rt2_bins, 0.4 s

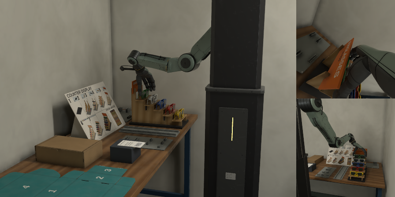R 328 585 197, 2 -14 -99, 100 -4 2, 115, tips 20 -20 143, 27 135 144, 5 127 147, -16 127 145. Base. Camera -1875 -138 656, 93 30 -21, 30 -95 -1

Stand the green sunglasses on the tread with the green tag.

0 128 128 128 128 128 128 0 129 124 127 130 137 126 128 128 128 128 128 128 128 128 128
